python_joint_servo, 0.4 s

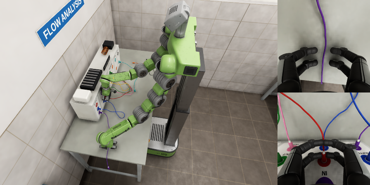R joints -32 26 28 44 140 114 84, 563 90 115, 9 0 -100, -1 100 0, 0, tips 19 -6 132, 18 4 132, -18 11 131, -18 -11 131. L joints 42 16 19 53 151 112 108, 442 474 1, 2 -16 -99, -99 -12 0, 29, tips 19 22 130, 18 -22 130, -18 -23 130, -18 22 130. Torso joints 848. Base. Camera 124 901 1284, 11 -62 -78, -98 -18 0
right.servo_j([-0.559, 0.446, 0.496, 0.763, 2.441, 1.982, 1.458])
right.gripper.move(0.000)
right.move_thumb(0.019, -0.006, 0.132)
right.move_index(0.018, 0.004, 0.132)
right.move_middle(-0.018, 0.011, 0.131)
right.move_ring(-0.018, -0.011, 0.131)
left.servo_j([0.730, 0.272, 0.329, 0.917, 2.636, 1.960, 1.892])
left.gripper.move(0.029)
left.move_thumb(0.019, 0.022, 0.130)
left.move_index(0.018, -0.022, 0.130)
left.move_middle(-0.018, -0.023, 0.130)
left.move_ring(-0.018, 0.022, 0.130)
torso.move(0.848)
base.move(0.000, 0.000, 0.000)

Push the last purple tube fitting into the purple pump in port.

right.servo_j([-0.562, 0.431, 0.507, 0.776, 2.436, 1.988, 1.459])
right.move_thumb(0.019, 0.022, 0.103)
right.move_index(0.018, -0.034, 0.087)
right.move_middle(-0.018, -0.027, 0.092)
right.move_ring(-0.018, 0.027, 0.092)
left.servo_j([0.731, 0.270, 0.330, 0.919, 2.637, 1.960, 1.891])
left.gripper.move(0.015)
left.move_thumb(0.019, 0.017, 0.130)
left.move_index(0.018, -0.014, 0.130)
left.move_middle(-0.018, -0.016, 0.131)
left.move_ring(-0.018, 0.015, 0.131)
